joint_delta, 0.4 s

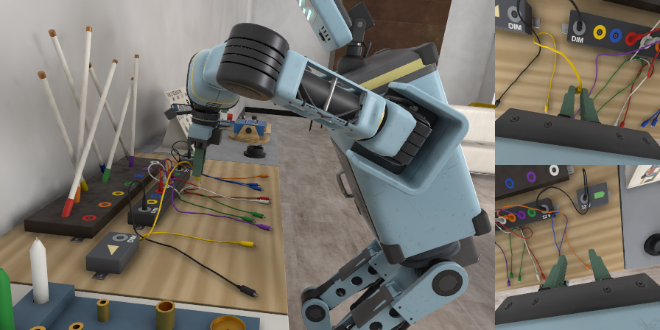R joints 145 64 -97 108 -78 98 -136, 478 -348 250, 10 1 -100, 1 -100 0, 42. L joints 142 28 -110 108 102 -75 72, 484 105 147, 8 1 -100, -5 -100 -1, 12. Torso joints 378. Base. Camera 325 975 421, 4 -96 -27, -99 -7 9

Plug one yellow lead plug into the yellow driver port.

L498448458470322584593488 B500500500
